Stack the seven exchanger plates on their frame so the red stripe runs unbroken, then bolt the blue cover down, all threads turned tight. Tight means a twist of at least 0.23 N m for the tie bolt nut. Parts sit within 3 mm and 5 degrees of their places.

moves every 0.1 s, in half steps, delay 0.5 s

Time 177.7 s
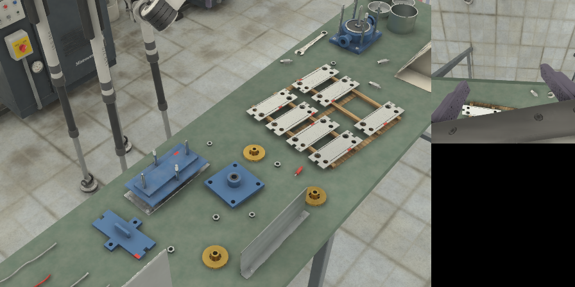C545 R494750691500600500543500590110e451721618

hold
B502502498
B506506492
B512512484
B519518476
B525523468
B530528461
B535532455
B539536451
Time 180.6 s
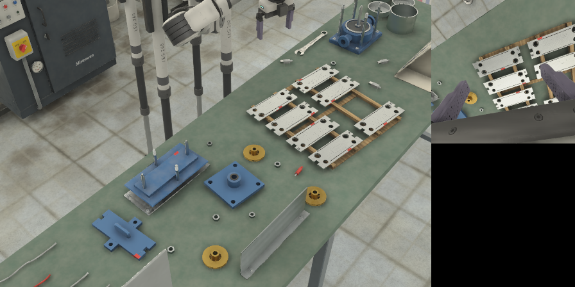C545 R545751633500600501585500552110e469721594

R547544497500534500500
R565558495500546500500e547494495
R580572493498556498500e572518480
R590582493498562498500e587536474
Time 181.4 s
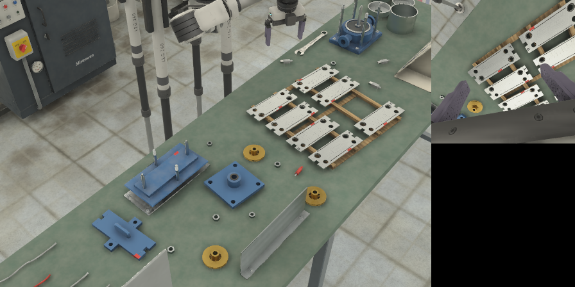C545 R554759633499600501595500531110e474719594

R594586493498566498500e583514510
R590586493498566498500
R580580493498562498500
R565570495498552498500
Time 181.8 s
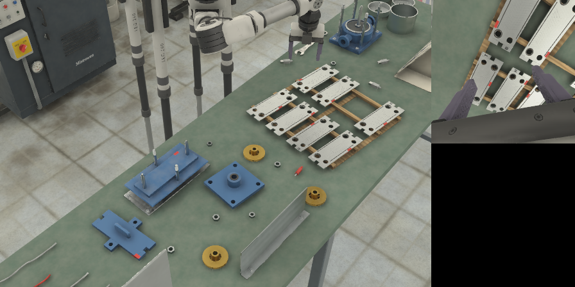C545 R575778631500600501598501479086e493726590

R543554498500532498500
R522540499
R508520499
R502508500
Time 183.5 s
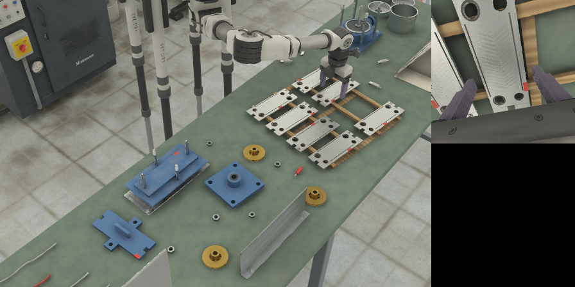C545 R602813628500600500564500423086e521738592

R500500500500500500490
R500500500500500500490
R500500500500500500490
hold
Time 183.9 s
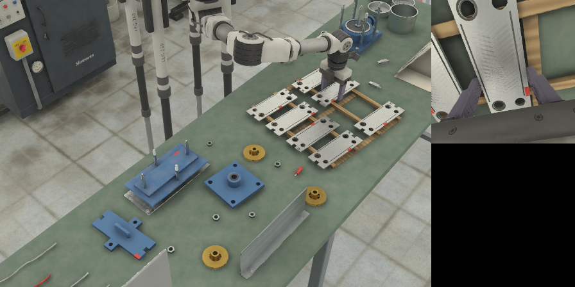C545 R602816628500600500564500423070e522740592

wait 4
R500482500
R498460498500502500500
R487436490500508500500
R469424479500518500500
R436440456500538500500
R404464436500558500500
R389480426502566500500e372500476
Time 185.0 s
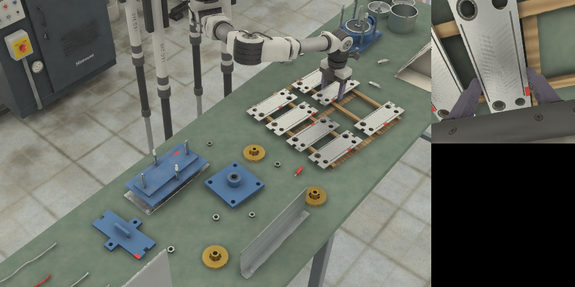C545 R602813628500600500564500423069e522740592

R387480425502566500500e369508483
R387482425500566500500e369498497
R385480425500568500500e371488512
R387480425500568500500e373510514
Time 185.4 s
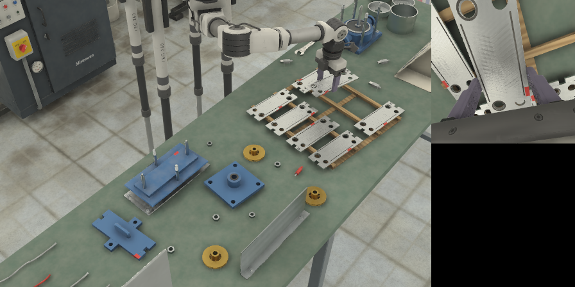C545 R593801621500600500547500412069e512731591

R388480423500566500500e380516521
R387482425500566502500e386500534
R387482425500566502500e395490544
R387480425500566502500
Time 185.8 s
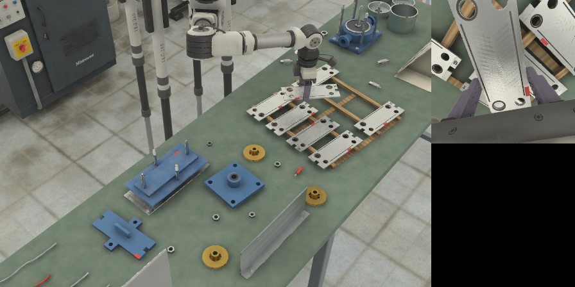C545 R569797606501600500500500400069e484730588

R385480425500566500500
R385480425500566500500
R387482427498566502500
R387482427498566502500e443502544
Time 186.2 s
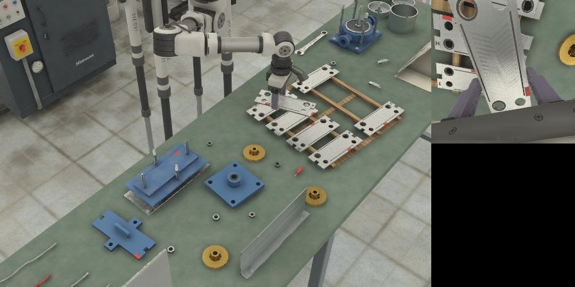C545 R545793590501600500452500412069e458731593

R387486425500566500500e447526535
R387490425500566500500e457522530
R387494425500566502500
R387494427500566502500
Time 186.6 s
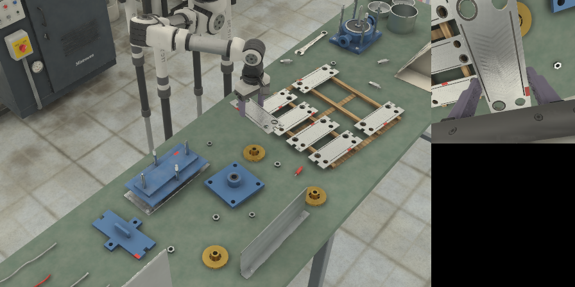C545 R521788575501600500417501445069e439729605

R385496427500566502500
R385498427498568502500
R389498428498566502500
R402498435498562502500
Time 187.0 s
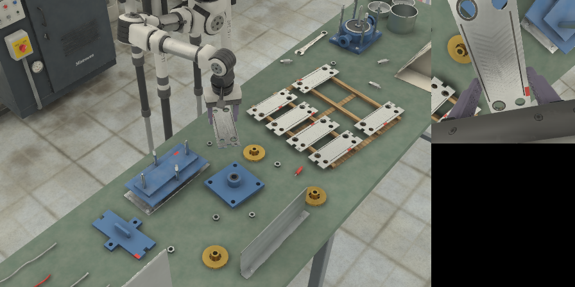C545 R497786559501600500400501491069e427732613

R419502446500554502500
R445512462500534502500
R469518477498516500500
R490512488498504500500
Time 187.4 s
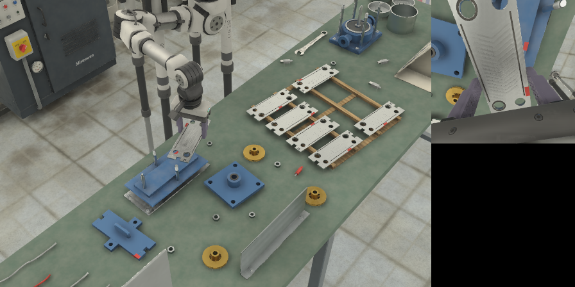C545 R476785545500600501406500533069e423731617

R496504497
hold
hold
R506504499500498500500
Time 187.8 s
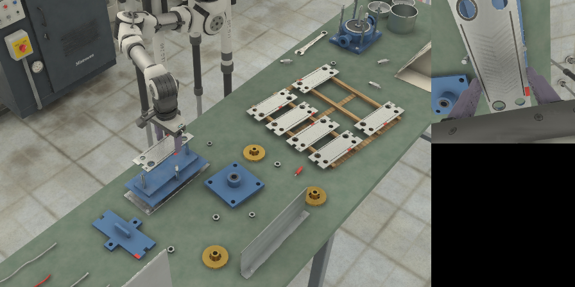C545 R459786534500600501425499566069e424732616

R511510495500496500500
R513514496502496500500
R511512495
R507506497500498500500
hold
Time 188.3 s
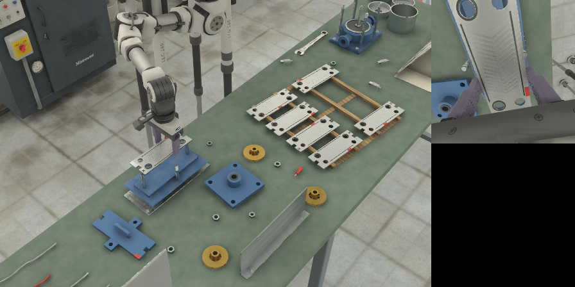C545 R457787533500600500426500568069e424733616

hold
R502512498
R505524497
R505536497
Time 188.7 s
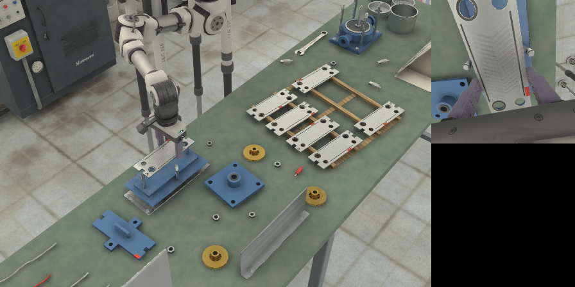C545 R459790532500600501425499566069e425734614

R502544498
R504550499
R504550499
R504544499
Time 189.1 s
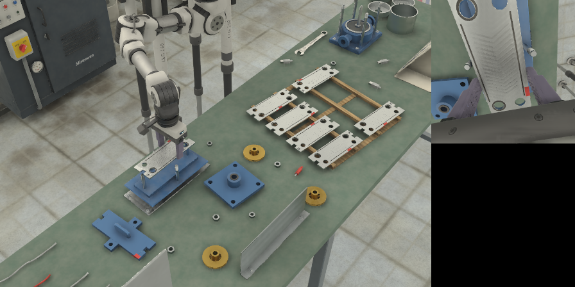C545 R460791531500600501424500565069e425735614

R504538499
R504528499
R504520499500496500512
R504516499
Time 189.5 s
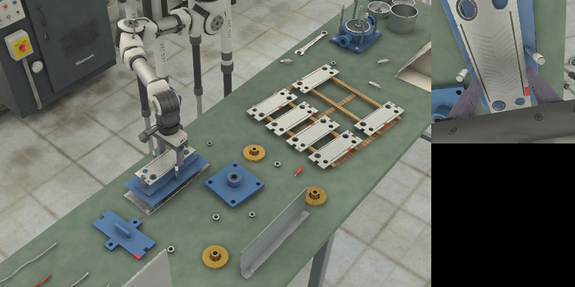C545 R459798531499600501426499567069e424739613

hold
hold
hold
hold
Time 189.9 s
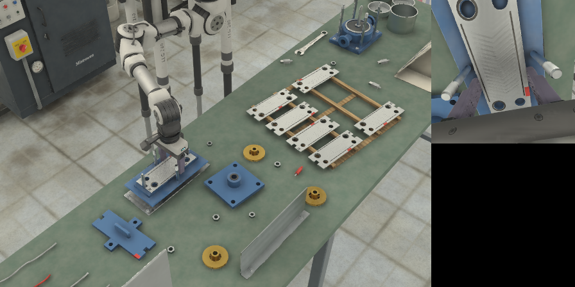C545 R459807531500600501426499567069e424742613

hold
hold
R500500500
hold
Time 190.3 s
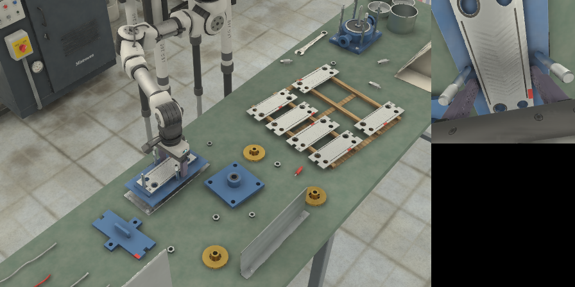C545 R460809531500600501425499566081e424743612

hold
R500482500
R500458500
R500428500
R504408503500500500505
R525406508
R552422520500502500500
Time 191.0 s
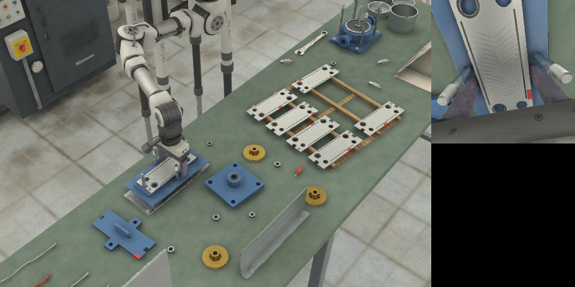C545 R460809531500600501425499566081e424743612

R586458533500504500500
R611490542500504500500e518488488
R624510548500504500500
R626514548500506498500
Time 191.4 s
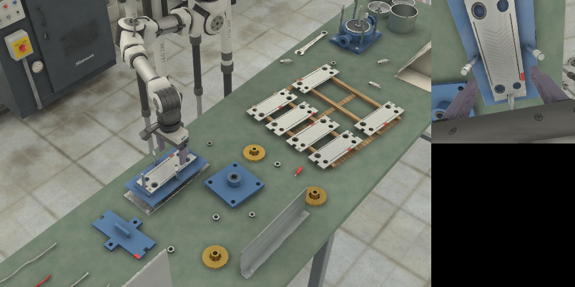C545 R461793531500600500425499566084e425736613

R626514548500506498500
R626516548500504500500
R626520548500504500500e545522456
R624520548500504498500e551528453
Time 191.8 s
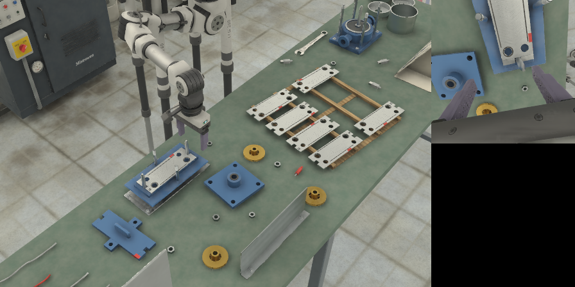C545 R480786539499600500426499567086e429730613

R624522548500504498500e561516456
R624522548498504500500e573504458
R624524548498504500500
R624524548500506498500
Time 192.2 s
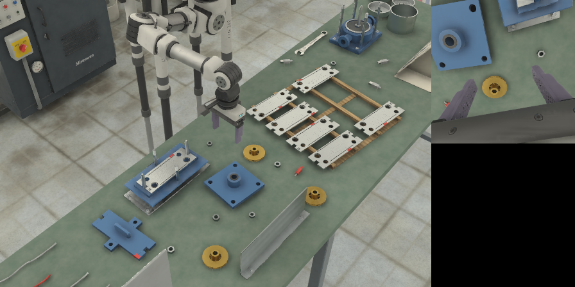C545 R507789549499600501429499570086e436728607

R624522548500506498500
R626520548
R624522548498504500500
R622524548
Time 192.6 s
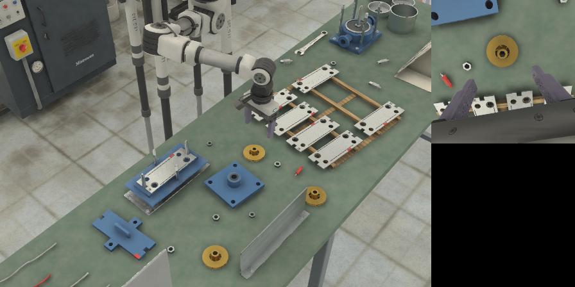C545 R529793558499600500431499572086e449732597

R609528544500504498500
R592534537500504498500
R557538522
R529536510
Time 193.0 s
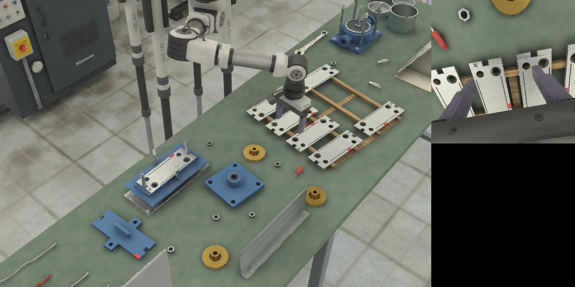C545 R559798569499600500434499575086e469732589

R508522503
hold
hold
hold
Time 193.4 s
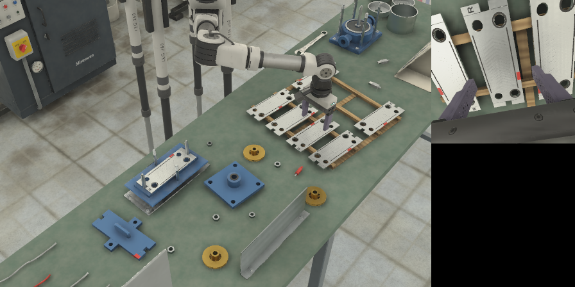C545 R581805578500600500436499577086e491735587

R500514498500502500500
R502528498500502498500
R502534500
R500528500500500500460
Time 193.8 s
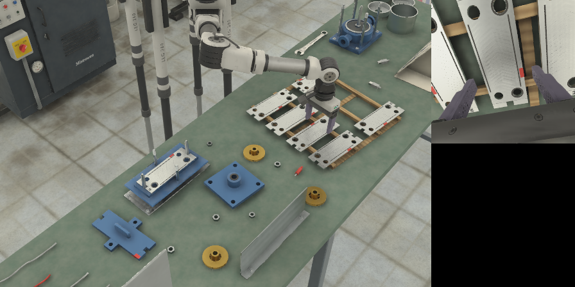C545 R583809579500600500436500577086e494738586

R500516500500500500460
R500508500500500500460
hold
hold
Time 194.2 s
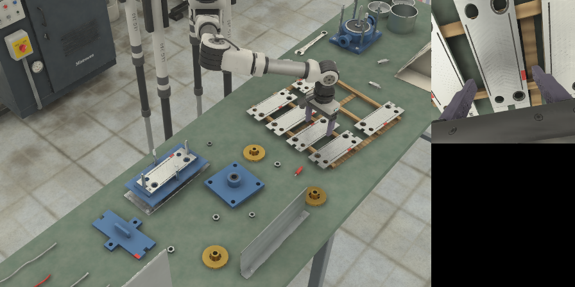C545 R583811578500600500437500577086e494739586

R500500500500500500460
R500500500500500500490
R500500500500500500490
R500500500500500500490
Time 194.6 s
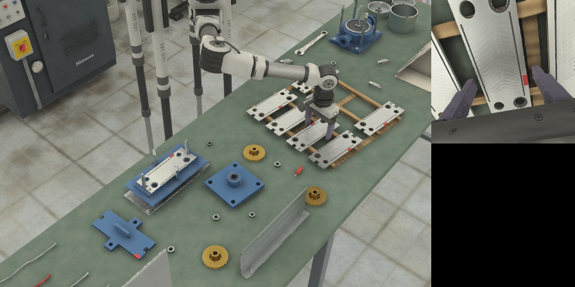C545 R583816578501600500437500577079e495741585

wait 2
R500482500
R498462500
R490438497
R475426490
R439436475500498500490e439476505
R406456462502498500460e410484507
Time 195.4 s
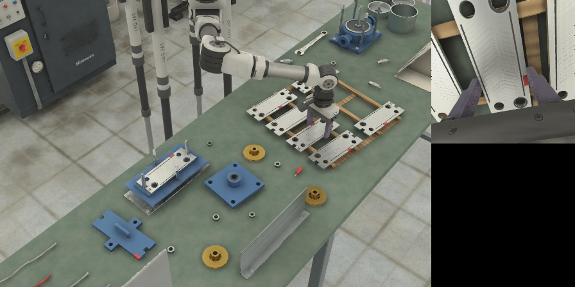C545 R583815579500600501437500577069e495741585

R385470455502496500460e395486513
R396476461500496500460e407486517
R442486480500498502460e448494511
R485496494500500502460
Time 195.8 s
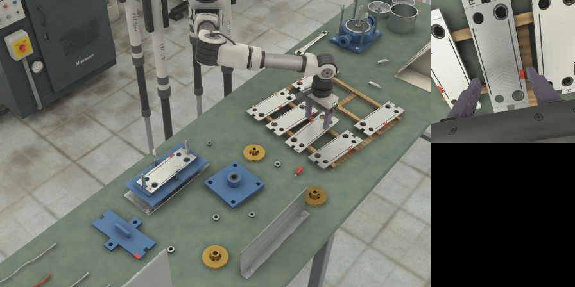C545 R580804578501600500437500577070e491735587

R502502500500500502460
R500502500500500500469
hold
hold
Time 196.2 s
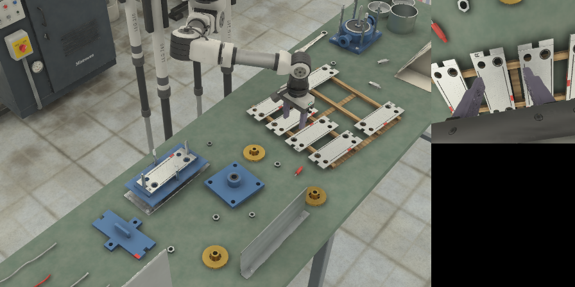C545 R559797570501600500435500576060e472732589

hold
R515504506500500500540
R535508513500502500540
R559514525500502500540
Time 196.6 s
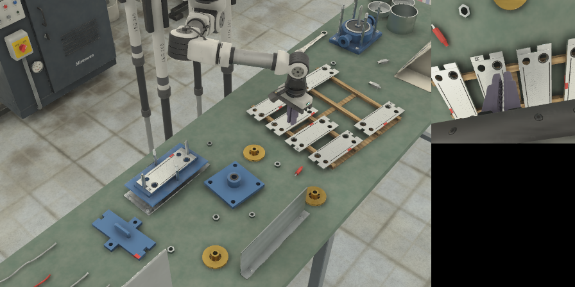C545 R557796569501600500435500576000e470732590

R578518531500502500540
R586524535500502502540
R580528532498504502540
R557528522498502500540
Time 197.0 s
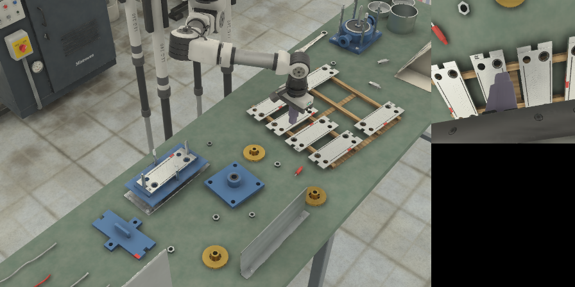C545 R559797570501600500435500576000e471732589

R531526512500500498534
R511518506
R504508503500500500500
R500500500
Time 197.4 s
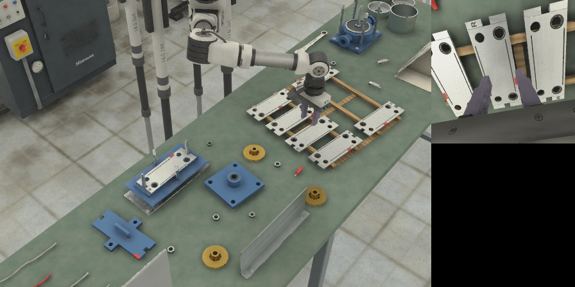C545 R573800575500600501436499577038e485734587

hold
hold
hold
R500512500
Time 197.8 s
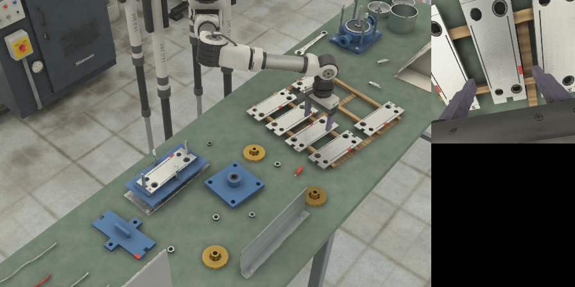C545 R581806578500600500437500577086e493736586

R502524500
R502536500500502498500
R504538501
R500534500
R502526502502500500460
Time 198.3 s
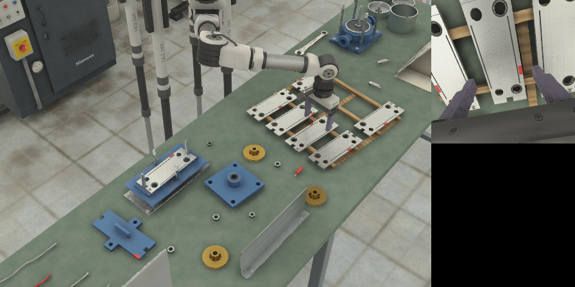C545 R581805578500600500437500577086e493736587

R500516500502500500460
R500506500500500500460
hold
R500500500500500500460
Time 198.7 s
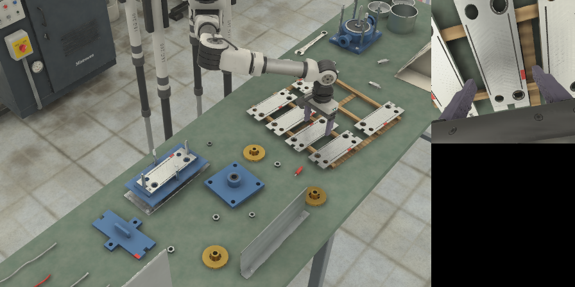C545 R582811578501600500437500578086e493739586

R500500500500500500490
R500500500500500500490
R500500500500500500490
hold
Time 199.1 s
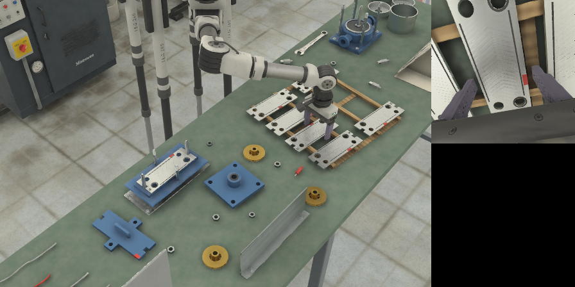C545 R582816579501600501437500578079e494741585

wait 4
R500482500
R498460498
R483434493
R462420486500498500500
R425432471500496500500
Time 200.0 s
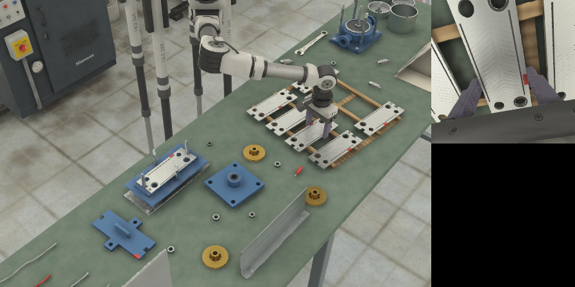C545 R582816579501600501437500578069e494741585

R395454459500496500500e400486510
R378468452502496500500e387492516
R376468452502496500500e391488525
R376464452500496502500e398484532
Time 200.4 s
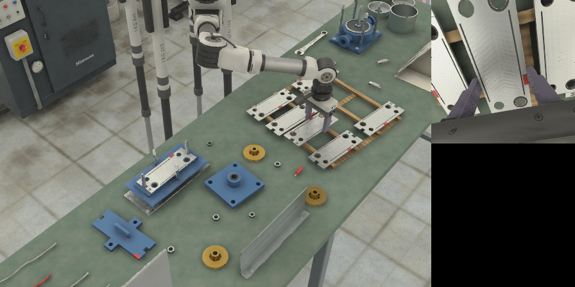C545 R581808578501600501438500578069e492737586

R375464454500496502500e406488535
R376466452500496502500e412492538
R376470452500496502500
R374476452500496502500
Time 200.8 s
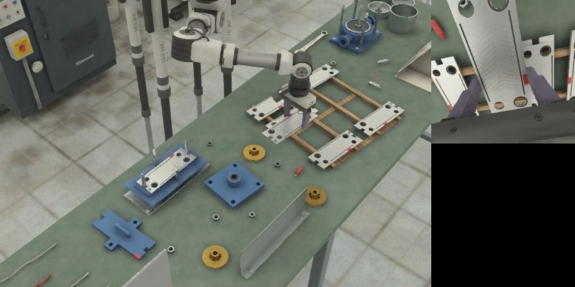C545 R558796569501600501435500576069e473733589

R374478452500496502500
R372484451500496500500
R371492453500496500500
R371498453500496502500
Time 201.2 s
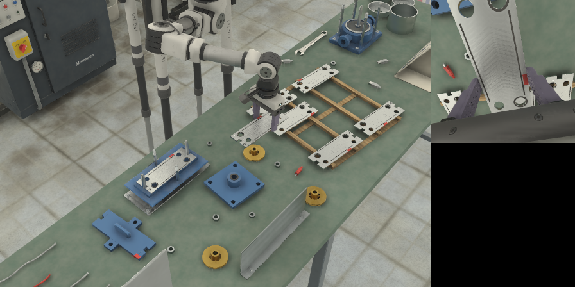C545 R531789559501600500432500574069e452730596

R374502452500496502500e460520527
R374502452500496502500
R374500452500496502500
R383502457500496502500
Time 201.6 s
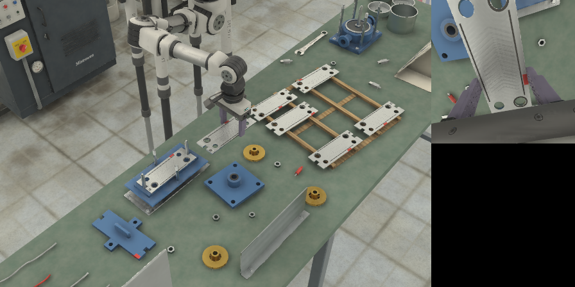C545 R504785549501600500430500572069e437730605

R400510463500496500500
R433520474
R464526487
R489518494
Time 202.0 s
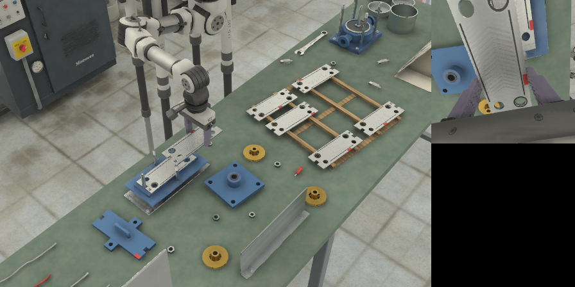C545 R478785539500600500428500569069e427734612

R498506500
hold
hold
R505512497500500502500
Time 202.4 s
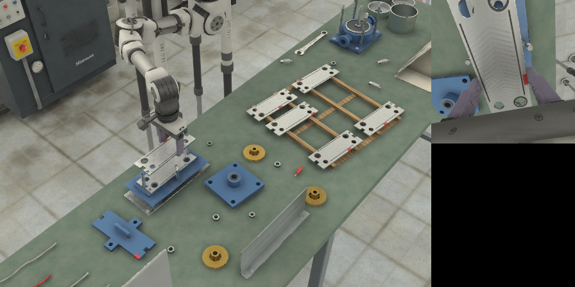C545 R459788532501600500426501568069e424737614

R507528495
R507542497
R502550500
R500552500
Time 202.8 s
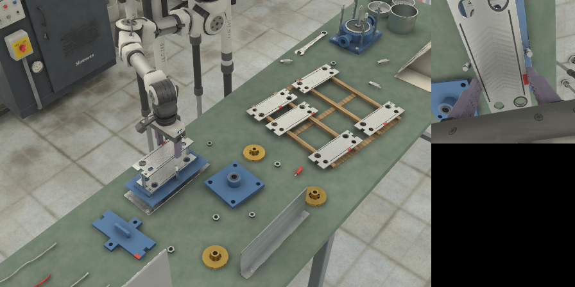C545 R458789532500600500426500568069e423738614

R500546500
R500534500
R500522500500498500512
R500510500
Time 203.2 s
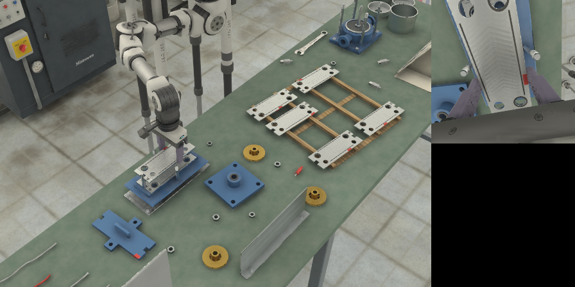C545 R459796531499600500426500568069e424740613

R500504500
R500504500500500500500
hold
hold
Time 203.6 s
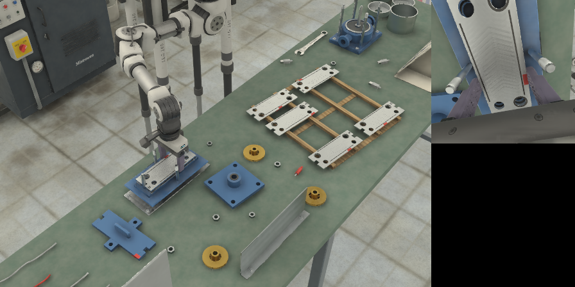C545 R459804531500600500426500568069e423745613

hold
hold
hold
R500482500
